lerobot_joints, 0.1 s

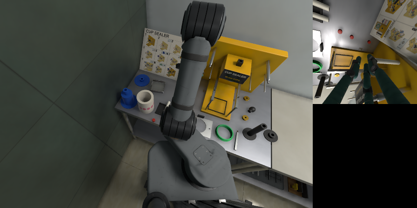R joints -36 51 26 121 -59 23 78, 567 -95 204, 26 -36 -90, 78 63 -2, 24. Torso joints 824. Base. Head -1 60. Camera 7 168 842, 50 -1 -87, -2 -100 0
{"j1.pos": -36.0, "j2.pos": 51.2, "j3.pos": 25.9, "j4.pos": 120.9, "j5.pos": -59.1, "j6.pos": 23.2, "j7.pos": 78.2, "grip.pos": 19, "t1.pos": 824.4, "forward.pos": 0.0, "left.pos": 0.0, "turn_left.pos": 0.0, "pan.pos": -1.0, "tilt.pos": 60.0}

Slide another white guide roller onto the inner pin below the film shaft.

{"j1.pos": -36.4, "j2.pos": 51.6, "j3.pos": 24.9, "j4.pos": 121.9, "j5.pos": -59.0, "j6.pos": 23.4, "j7.pos": 78.1, "grip.pos": 19, "t1.pos": 824.4, "forward.pos": 0.0, "left.pos": 0.0, "turn_left.pos": 0.0, "pan.pos": -1.0, "tilt.pos": 60.0}
